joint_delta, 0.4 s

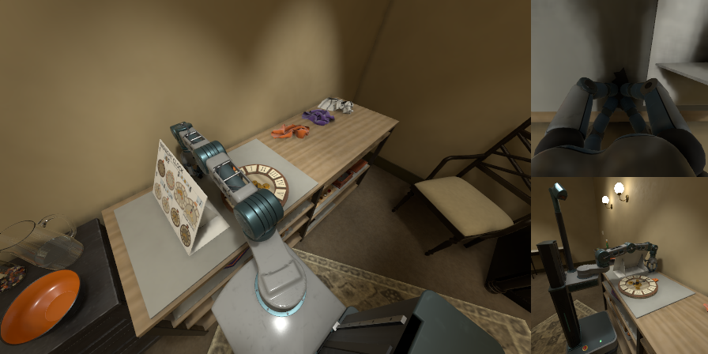R joints 17 -17 73 31 0 76 -44, 766 -45 851, 0 0 -100, 71 71 0, 13, tips 0 -17 157, 16 0 157, 0 16 157, -16 0 157. Torso joints 590. Base. Head -41 48. Camera 0 112 1566, 51 -44 -74, -65 -76 0

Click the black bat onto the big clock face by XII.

R501499496501501502500487t500508496i486500493m500488494r513500493 B500500500
